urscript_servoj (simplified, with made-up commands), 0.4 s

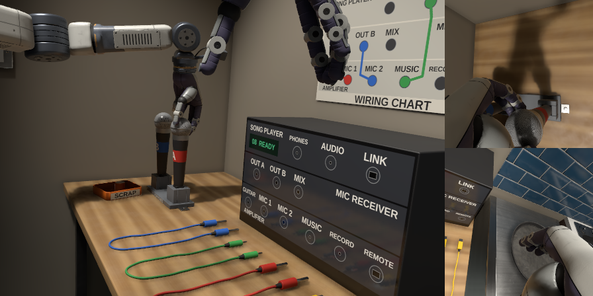R joints 90 13 -69 82 -127 94 -120, 643 -1 350, 0 0 -100, 100 0 0, 96, tips 15 -12 123, 21 106 124, 4 106 125, -13 107 122, -28 104 102. L joints 77 68 -68 61 71 -94 53, 526 601 214, -27 -38 -88, -38 -80 46, 46, tips 16 -16 125, 24 -77 126, 6 -77 125, -10 -41 57, -21 -41 52. Torso joints 747. Camera 583 -385 334, 5 98 -17, 100 -4 6
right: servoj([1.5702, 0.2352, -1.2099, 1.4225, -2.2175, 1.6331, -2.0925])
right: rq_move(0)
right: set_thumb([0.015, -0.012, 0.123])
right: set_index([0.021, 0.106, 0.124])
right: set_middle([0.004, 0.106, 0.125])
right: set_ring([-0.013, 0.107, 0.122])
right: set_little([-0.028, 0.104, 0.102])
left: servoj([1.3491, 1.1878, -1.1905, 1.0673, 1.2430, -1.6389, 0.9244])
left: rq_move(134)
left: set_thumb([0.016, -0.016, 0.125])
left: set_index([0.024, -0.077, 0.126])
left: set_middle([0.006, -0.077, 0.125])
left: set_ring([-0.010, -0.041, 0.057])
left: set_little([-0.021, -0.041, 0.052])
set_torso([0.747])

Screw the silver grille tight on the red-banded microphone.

right: servoj([1.5713, 0.2350, -1.2093, 1.4217, -2.2167, 1.6337, -2.0933])
left: servoj([1.3622, 1.1957, -1.2127, 1.0811, 1.3395, -1.5194, 0.1154])
left: rq_move(173)
left: set_thumb([0.017, -0.046, 0.117])
left: set_index([0.022, -0.062, 0.123])
left: set_middle([0.006, -0.062, 0.121])
left: set_ring([-0.010, -0.044, 0.055])
left: set_little([-0.021, -0.042, 0.051])
set_torso([0.746])
